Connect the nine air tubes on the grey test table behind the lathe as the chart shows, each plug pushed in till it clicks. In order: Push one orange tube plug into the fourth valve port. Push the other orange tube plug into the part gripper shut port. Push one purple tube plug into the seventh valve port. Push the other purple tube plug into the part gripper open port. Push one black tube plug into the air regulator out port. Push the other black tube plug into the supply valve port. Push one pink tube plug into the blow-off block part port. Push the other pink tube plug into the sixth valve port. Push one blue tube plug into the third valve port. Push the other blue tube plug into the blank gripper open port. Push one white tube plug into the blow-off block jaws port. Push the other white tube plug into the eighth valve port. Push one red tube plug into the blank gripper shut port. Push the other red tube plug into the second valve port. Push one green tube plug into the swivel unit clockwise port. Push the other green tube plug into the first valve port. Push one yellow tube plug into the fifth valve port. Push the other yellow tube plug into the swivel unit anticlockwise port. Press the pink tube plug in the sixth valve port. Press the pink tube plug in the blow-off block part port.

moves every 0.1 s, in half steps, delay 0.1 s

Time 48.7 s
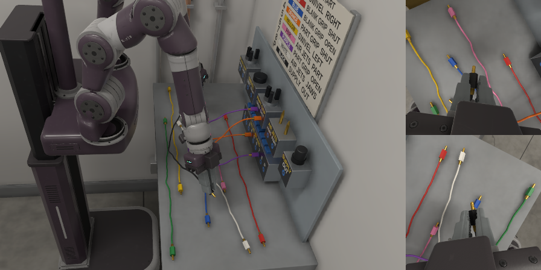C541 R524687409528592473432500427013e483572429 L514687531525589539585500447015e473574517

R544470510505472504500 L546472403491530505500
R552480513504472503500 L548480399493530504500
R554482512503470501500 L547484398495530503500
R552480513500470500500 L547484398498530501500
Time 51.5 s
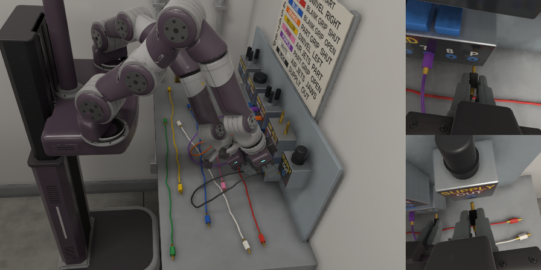C541 R568677420556582510517500401013e495574424 L561711450567574505507500400015e488616478

R505500504 L502492508
R506500503 L504494507500498500500
R506500503499500498500 L506494506
R508498502 L507496505
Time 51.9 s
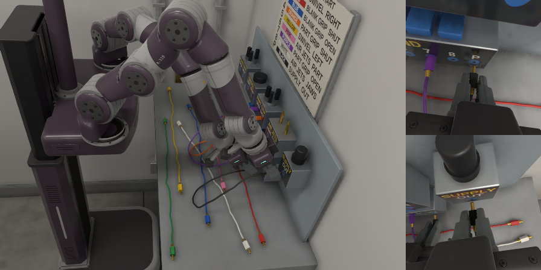C541 R569677420557581510517500401013e496575423 L562710450567574506509500400015e489615479

R509496504 L509498504
R509496504 L509498504
R509498504 L511498503
R511500503 L511496503
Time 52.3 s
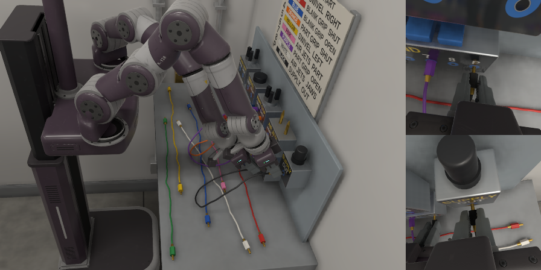C541 R571677421558581510517500401013e497575424 L564710451567574506509500400015e490616479

R514498504 L514496504
R516498505 L516496505
R516498505 L516496505
R520498503 L518496504
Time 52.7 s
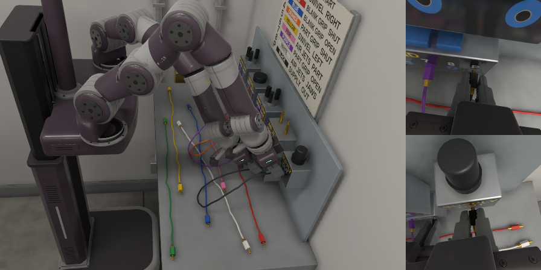C541 R573677421557582510516500401013e498576424 L566709451566575506509500400015e491617480

R522498504 L521496505
R528498505 L525496505
R531498506 L528496505
R506502503500500500500 L504502503500500500500
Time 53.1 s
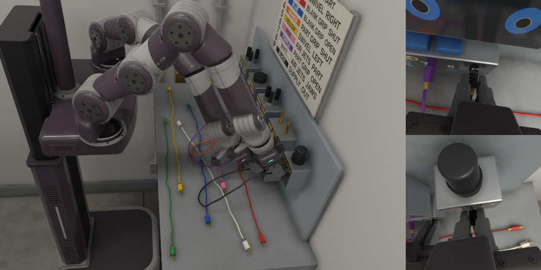C541 R573677421557582509516500401013e499577424 L567709451566575506509500400015e492618480

hold
hold
hold
hold
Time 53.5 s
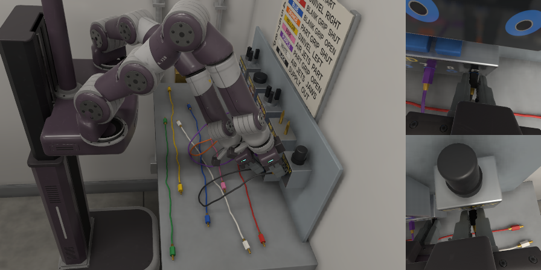C541 R573677421556582509516500401013e499576424 L567710451566575506508500400015e492617480

hold
R512502505
R516502505
R519502506
R523502506
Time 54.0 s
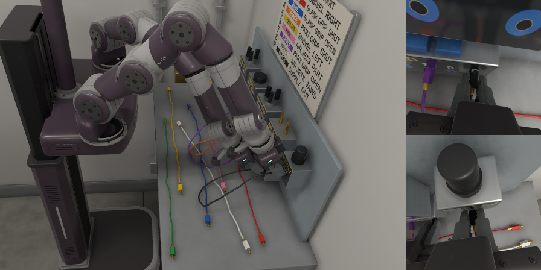C541 R573677421556582509516500401013e499576424 L567710451566575506508500400015e492618480

R528502505
R504502503 L504502503
hold
R504502503500500500500
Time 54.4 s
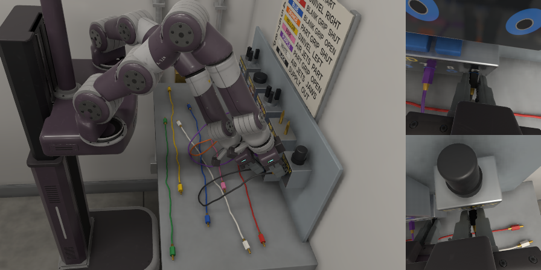C541 R573677421557582509516500401013e499577424 L567710451566575506509500400015e492618480

L504500503
hold
hold
R501502502500498500510
R498502501500498500507
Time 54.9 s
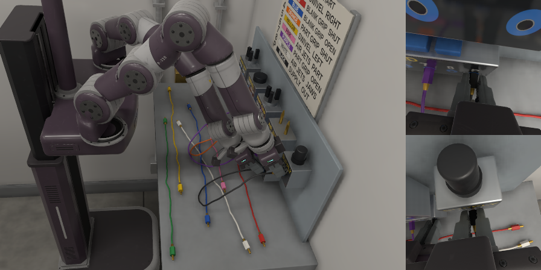C541 R573677421556582509515500401013e499576424 L567710451565575506509500400015e492618480

hold
R496502500
R489506501
R487510500
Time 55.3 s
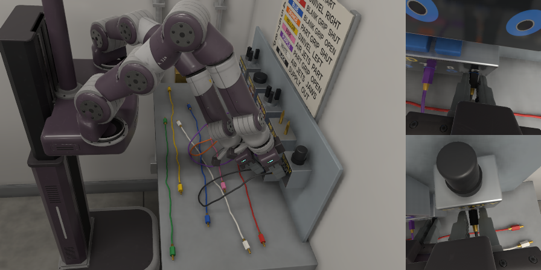C541 R573677421556582509516500401020e499576424 L567710451565576506509500400015e492617480

R489508501
hold
hold
hold
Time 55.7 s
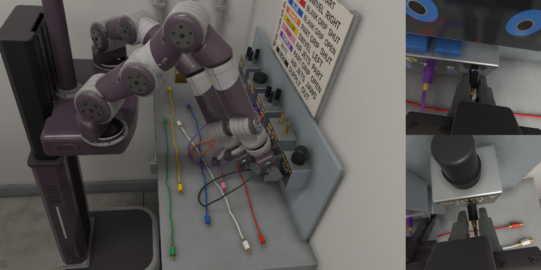C541 R572679421556582509516500401020e499577424 L567710451565576506509500400015e492617480

R498498501500500500480
hold
hold
hold
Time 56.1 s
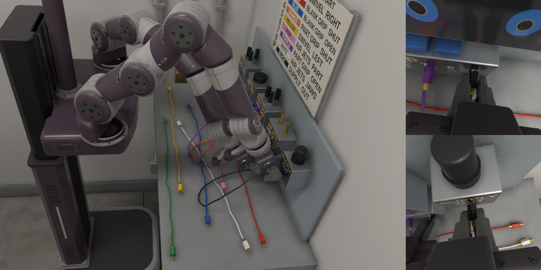C541 R571679421556582509516500401013e499577424 L567710451565576506509500400015e492617480

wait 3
R499498503
hold
hold
R502498504
R505498504
R510498506
R514498506
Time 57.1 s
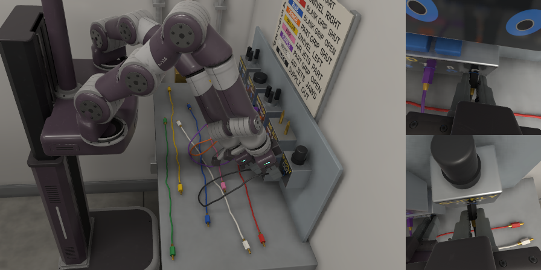C541 R571679421556582509516500401013e499577424 L567710451565575506509500400015e492618480

R519498506
R521498505
R523498506
R529498507
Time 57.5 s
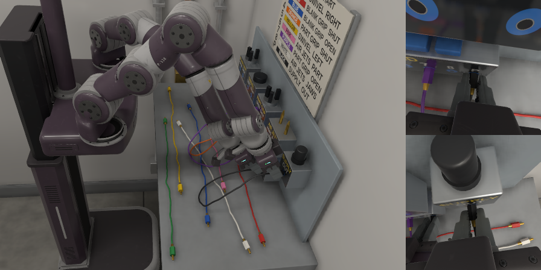C541 R572679421555583509516500401013e500577424 L567710451566575506509500400015e492618480

R504502503500500500500 L504502503
R505500504501498497500
R505500504
hold
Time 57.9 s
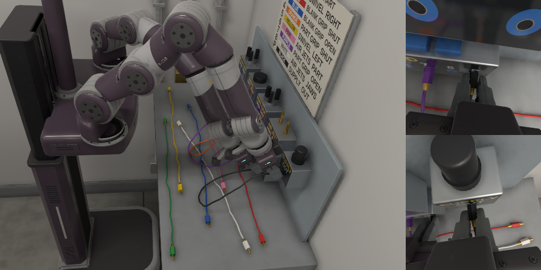C541 R572679421555583509516500401013e499577424 L567710451565575506509500400015e492617480

hold
hold
R502498504501500497510 L502500504500500500510
R498498501501500497508 L497498504500500500506
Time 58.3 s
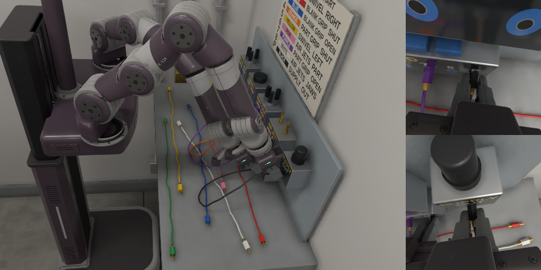C541 R572679421555583509516500401013e499577424 L567710451565575506509500400015e492618480

R493496499 L495496503
R487488498500500500505 L487488500
R480474497498502501500 L473470501500498500504
R475464495500506504500 L462454502499496503500
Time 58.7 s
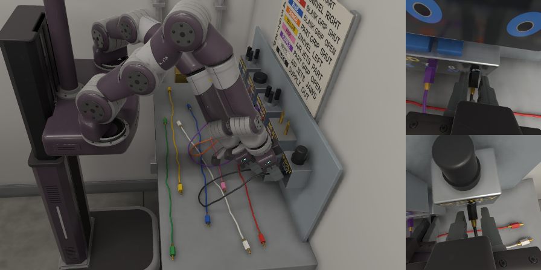C541 R571678420556582509516500401025e498576424 L566709452565575506509500400022e491616480

R474462494501510511500 L455440506497492504500
R477466492503516514500 L451434510498490505500
R479476486502522517500 L446424513499486507500
R478490480503528519500 L440416514498484510500
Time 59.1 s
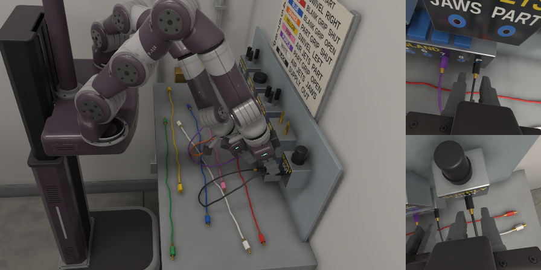C541 R566671419550586506507503400025e492571425 L557696453563577508514499401025e486604481

R475502475503532519500 L436410516499482512500
R472508474503536519500 L435408519499482512500
R471510475504536516500 L440422528498480513500
R471512475503536514500 L447442544498476513500
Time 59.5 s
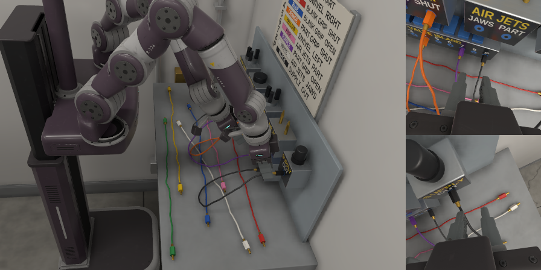C541 R561672413538592498483505401025e491570425 L545678456556581514526499403025e476588485

R471514475504536512500 L459472567498472513500
R470514473504538512500 L471500590497470511500
R467512472503538510500 L477518605497466511500
R467512472505538509500 L479524613496464509500
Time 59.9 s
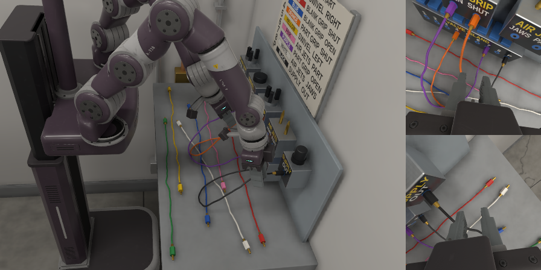C541 R555675407529596492458505409025e492571424 L537674470547586522544499410025e472579492

R470520478504538507500 L479526613498464508500
R473530480503538505500 L479528613498466505500
R479546486501538506500 L479528613497466504500
R485564492500538504500 L478528612499466503500
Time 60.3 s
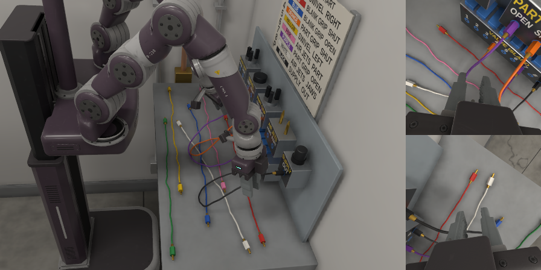C541 R550680402521597488435505424025e493572421 L534680493536588530564500423025e474577500

R490576498500538504500 L478530612501464502500
R493580499500538504500 L480530611501464502500
R493582499500538504500 L478530612502466499500
R493582499499538503500 L478530612504466498500e528512539
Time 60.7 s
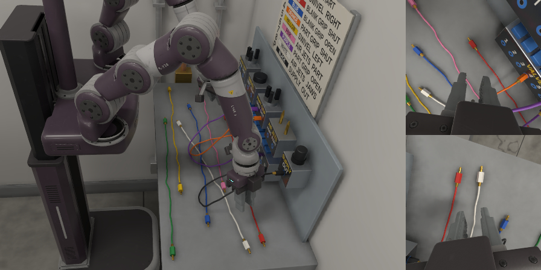C541 R549696401513598484416502445025e503581420 L530686516526589537581500442025e478577509

R492574506499532503500 L478532612505464497500
R493562517501526502500 L478532612505464497500
R490544537500516500500 L478532612507466496500
R484524559 L478530612510466497500
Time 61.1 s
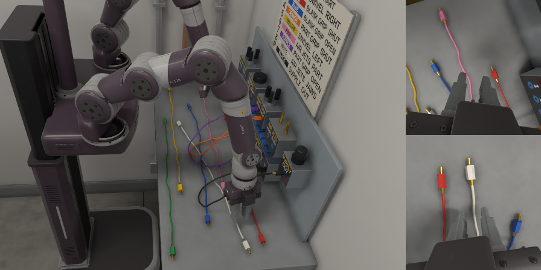C541 R548712403507598482406500465025e512593420 L526693538517588545593500464025e483581517

R482508576 L475530611512464498500
R481500583500500500500 L475530611514464497500
R480500586 L479532609516466496500
R478498587 L480532606519466497500
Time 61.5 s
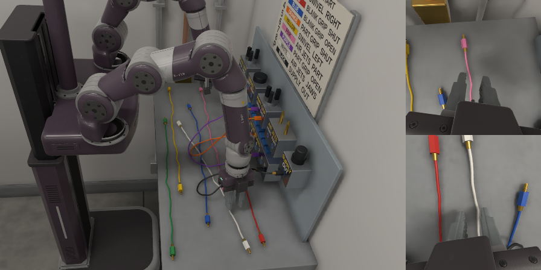C541 R544714418507598481406500466025e514594429 L522700561506583555599501488025e488588527

R480498581500500500500 L481536592518468500500
R482498576497500499500 L484540572518474500500
R485500556489500497500 L490538544515482499500
R489498531481500494500 L494530519
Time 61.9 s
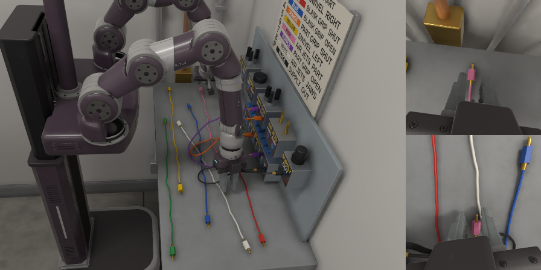C541 R541714434508597479406500466025e513593442 L519708578494576564600501509025e495599536

R493498508475500491500 L496518505504496498500e520520503
R497496495468500487500e498518547 L497508499e509508500
R501496488464500488500 Le504504500
R502494487464500488500
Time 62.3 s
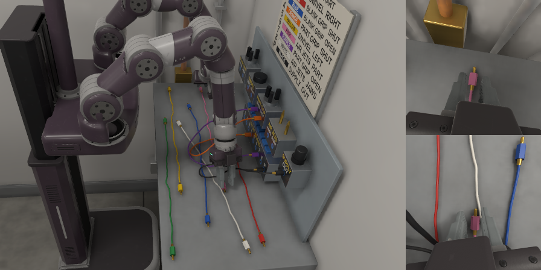C541 R540713436514591460406500466025e511595452 L518711579492575566599500512025e498604537

R501494488472500490500
R500494491480498493500
R497496495488498495500
hold
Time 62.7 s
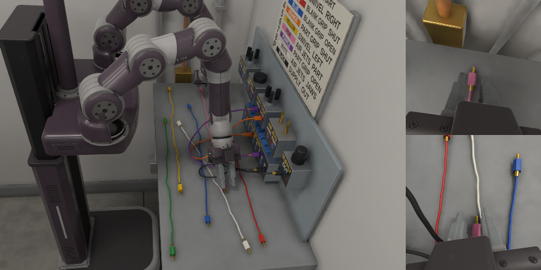C541 R541712434520581445406500466025e511600459 L518712579492575566599500512025e498604537

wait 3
R499500498
R498500496
L499498498
hold
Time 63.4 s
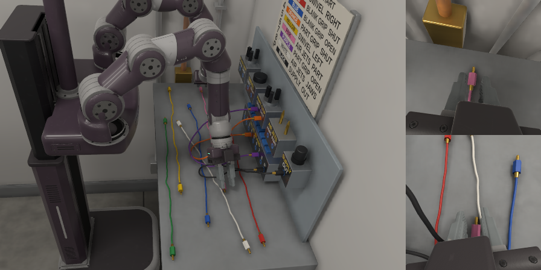C541 R541712434521580444406500466025e511600460 L518712579492575566599500512025e498604537

hold
R497500499500502500494
R495500507 L496504502501504502500
R494502519500504500500 L497514506501506502500
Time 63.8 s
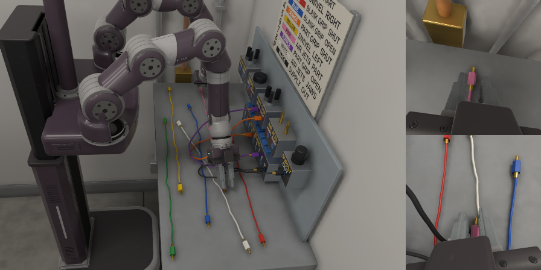C541 R541713434520580444406500467019e511600460 L519712579492575566599500512025e498604537

R495504532500506500500 L498524510502506499500
R493506542501508502500 L498530510502506499500
R491510543501508502500 L497528506500506500500
R492512536502506499500 L498522501
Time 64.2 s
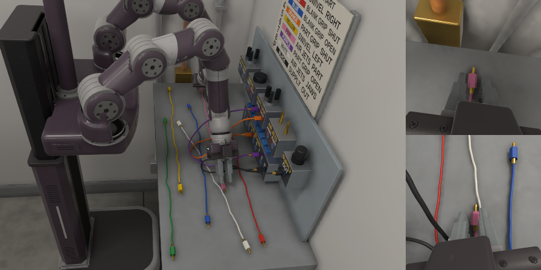C541 R539714441517581443404500471019e510602464 L518717581495574567600501507025e499608538

R493516522 L497514499
R496518509 L497506499
R498516501501500502500 L499502498
R497512499 L499500498
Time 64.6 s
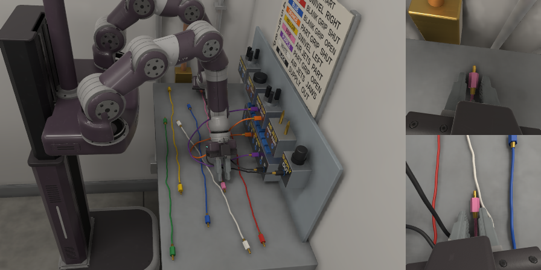C541 R539717445516581443404500473019e510605468 L518720581496574567600500506025e500611539

R500504500500500500500
hold
hold
R497500499 L497498499500500500476
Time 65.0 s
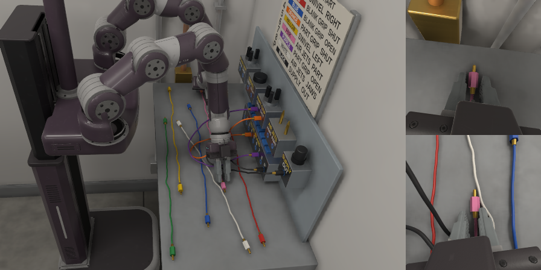C541 R539718445516581443404500473019e510607468 L518720581496574567600500506025e500611539

hold
hold
hold
R497498499500500500506
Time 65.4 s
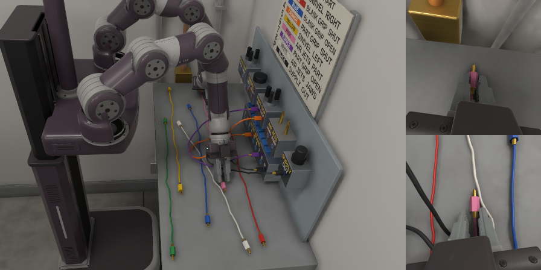C541 R539719445516581443404500473019e510607468 L518720581495574567600501506015e500611539

hold
R496498497
hold
hold
